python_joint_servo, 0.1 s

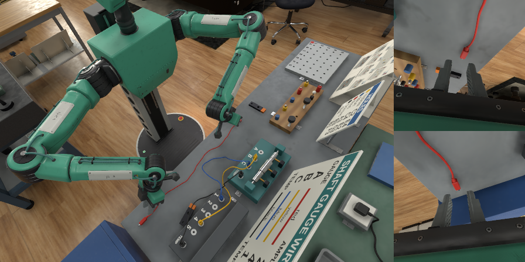R joints 105 59 -118 109 70 -96 -31, 549 -443 902, 3 -52 -85, 99 -12 11, 26. L joints 102 13 -114 96 92 -99 -3, 556 92 902, 3 52 -85, -99 -10 -10, 26. Torso joints 582. Base. Camera 903 -407 1726, -45 34 -82, 73 67 -11
right.servo_j([1.827, 1.030, -2.058, 1.908, 1.223, -1.671, -0.534])
right.gripper.move(0.026)
left.servo_j([1.778, 0.219, -1.984, 1.668, 1.609, -1.727, -0.053])
left.gripper.move(0.026)
torso.move(0.582)
base.move(0.000, 0.000, 0.000)

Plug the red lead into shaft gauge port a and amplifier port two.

right.servo_j([1.814, 1.015, -2.095, 1.903, 1.185, -1.697, -0.601])
left.servo_j([1.760, 0.195, -2.013, 1.651, 1.609, -1.763, -0.133])
